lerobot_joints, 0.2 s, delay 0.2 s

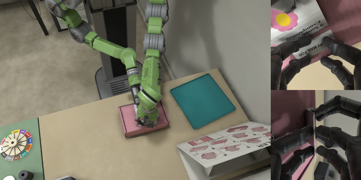R joints -41 -47 67 77 -40 -58 77, 524 -26 894, 93 -3 -36, 36 -1 93, 2, tips 18 -9 146, 18 9 146, -18 8 147, -18 -9 147. L joints -23 32 32 42 131 132 32, 605 -24 868, 4 -1 -100, 54 84 2, 14, tips 18 16 146, 18 -14 146, -18 -15 147, -18 16 147. Torso joints 662. Base. Camera 925 -188 1826, -46 15 -88, 30 95 1
{"right_j1.pos": -40.5, "right_j2.pos": -46.8, "right_j3.pos": 66.6, "right_j4.pos": 76.7, "right_j5.pos": -39.7, "right_j6.pos": -58.0, "right_j7.pos": 76.6, "right_grip.pos": 1, "right_thumb_x.pos": 18.4, "right_thumb_y.pos": -9.2, "right_thumb_z.pos": 146.0, "right_index_x.pos": 18.4, "right_index_y.pos": 8.5, "right_index_z.pos": 145.9, "right_middle_x.pos": -18.4, "right_middle_y.pos": 7.9, "right_middle_z.pos": 147.1, "right_ring_x.pos": -18.4, "right_ring_y.pos": -9.0, "right_ring_z.pos": 146.8, "left_j1.pos": -23.1, "left_j2.pos": 32.3, "left_j3.pos": 32.0, "left_j4.pos": 42.4, "left_j5.pos": 131.2, "left_j6.pos": 131.9, "left_j7.pos": 31.7, "left_grip.pos": 11, "left_thumb_x.pos": 18.0, "left_thumb_y.pos": 16.0, "left_thumb_z.pos": 146.3, "left_index_x.pos": 18.4, "left_index_y.pos": -14.5, "left_index_z.pos": 146.3, "left_middle_x.pos": -18.4, "left_middle_y.pos": -15.0, "left_middle_z.pos": 146.6, "left_ring_x.pos": -18.4, "left_ring_y.pos": 15.8, "left_ring_z.pos": 146.7, "t1.pos": 661.9, "forward.pos": 0.0, "left.pos": 0.0, "turn_left.pos": 0.0}

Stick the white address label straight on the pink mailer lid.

{"right_j1.pos": -40.6, "right_j2.pos": -47.1, "right_j3.pos": 66.4, "right_j4.pos": 76.9, "right_j5.pos": -39.8, "right_j6.pos": -58.0, "right_j7.pos": 76.8, "right_grip.pos": 31, "right_thumb_x.pos": 18.4, "right_thumb_y.pos": -33.1, "right_thumb_z.pos": 145.8, "right_index_x.pos": 18.4, "right_index_y.pos": 23.1, "right_index_z.pos": 146.9, "right_middle_x.pos": -18.4, "right_middle_y.pos": 23.9, "right_middle_z.pos": 146.8, "right_ring_x.pos": -18.4, "right_ring_y.pos": -31.7, "right_ring_z.pos": 145.4, "left_j1.pos": -23.1, "left_j2.pos": 32.3, "left_j3.pos": 31.2, "left_j4.pos": 42.4, "left_j5.pos": 131.7, "left_j6.pos": 130.9, "left_j7.pos": 32.5, "left_grip.pos": 18, "left_thumb_x.pos": 17.5, "left_thumb_y.pos": 16.4, "left_thumb_z.pos": 146.8, "left_index_x.pos": 18.4, "left_index_y.pos": -21.5, "left_index_z.pos": 148.3, "left_middle_x.pos": -18.4, "left_middle_y.pos": -17.0, "left_middle_z.pos": 146.6, "left_ring_x.pos": -18.4, "left_ring_y.pos": 15.7, "left_ring_z.pos": 146.6, "t1.pos": 661.4, "forward.pos": 0.0, "left.pos": -0.1, "turn_left.pos": 0.0}
